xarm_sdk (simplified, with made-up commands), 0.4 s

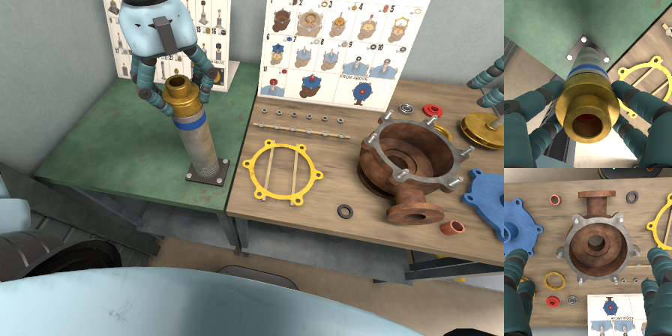R 402 -300 1120, 0 0 -100, 0 100 0, 112, tips 19 -66 131, 19 66 131, -19 66 131, -19 -66 131. L 371 186 1064, 0 0 -100, 66 -75 0, 43, tips 19 29 131, 19 -30 131, -19 -30 131, -19 29 131. Base. Camera 121 14 1287, 52 11 -85, 21 -98 0
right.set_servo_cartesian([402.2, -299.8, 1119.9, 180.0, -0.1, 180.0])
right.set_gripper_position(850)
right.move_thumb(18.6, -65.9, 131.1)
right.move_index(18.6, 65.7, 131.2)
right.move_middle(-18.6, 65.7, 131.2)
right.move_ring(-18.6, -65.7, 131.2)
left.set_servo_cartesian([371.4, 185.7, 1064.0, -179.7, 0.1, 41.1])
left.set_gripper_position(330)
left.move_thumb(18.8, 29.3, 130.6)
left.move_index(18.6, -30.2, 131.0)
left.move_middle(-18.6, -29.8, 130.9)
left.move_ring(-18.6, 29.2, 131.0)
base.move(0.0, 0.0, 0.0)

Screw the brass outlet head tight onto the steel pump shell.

right.set_servo_cartesian([402.1, -299.5, 1120.1, 180.0, -0.1, 180.0])
left.set_servo_cartesian([371.2, 186.0, 1063.1, -179.8, 0.1, 42.8])
left.set_gripper_position(319)
left.move_thumb(18.8, 29.9, 130.6)
left.move_index(18.6, -31.8, 131.0)
left.move_middle(-18.6, -31.4, 130.9)
left.move_ring(-18.6, 29.8, 131.0)
